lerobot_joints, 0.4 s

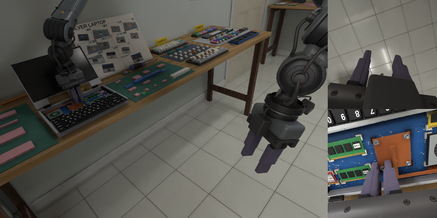R joints 85 37 -124 58 -56 15 -137, 575 -403 25, 0 0 -100, 96 -28 0, 11. L joints 64 33 -60 47 -73 -16 48, 650 322 78, 19 -18 -97, -70 -72 0, 43. Torso joints 455. Base. Camera 1021 334 446, -69 -46 -55, -51 86 -8
{"right_j1.pos": 85.3, "right_j2.pos": 36.9, "right_j3.pos": -123.6, "right_j4.pos": 58.2, "right_j5.pos": -56.1, "right_j6.pos": 14.9, "right_j7.pos": -137.0, "right_grip.pos": 12, "left_j1.pos": 64.2, "left_j2.pos": 33.3, "left_j3.pos": -59.6, "left_j4.pos": 47.1, "left_j5.pos": -73.4, "left_j6.pos": -16.4, "left_j7.pos": 48.3, "left_grip.pos": 46, "t1.pos": 454.8, "forward.pos": 0.0, "left.pos": 0.0, "turn_left.pos": 0.0}

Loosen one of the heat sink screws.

{"right_j1.pos": 85.2, "right_j2.pos": 37.0, "right_j3.pos": -123.6, "right_j4.pos": 58.2, "right_j5.pos": -56.0, "right_j6.pos": 14.8, "right_j7.pos": -137.5, "right_grip.pos": 24, "left_j1.pos": 64.2, "left_j2.pos": 33.3, "left_j3.pos": -59.5, "left_j4.pos": 47.1, "left_j5.pos": -73.4, "left_j6.pos": -16.4, "left_j7.pos": 48.3, "left_grip.pos": 46, "t1.pos": 454.8, "forward.pos": 0.0, "left.pos": 0.0, "turn_left.pos": 0.0}
